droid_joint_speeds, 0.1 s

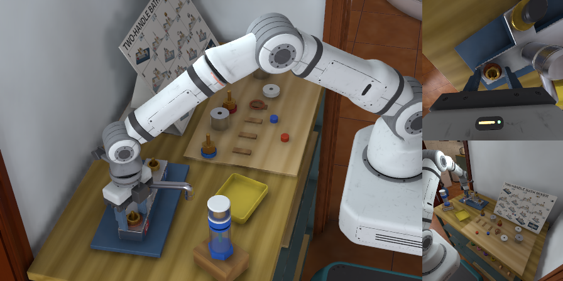R joints -31 48 76 0 56 52, 618 336 63, 0 0 -100, -35 -94 0, 54. Torso joints 492. Camera 106 1329 1230, 23 -72 -65, -96 -28 -3

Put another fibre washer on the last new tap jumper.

[0.02, -0.21, -0.07, 0.00, 0.29, -0.02, 0.51, 0.000]
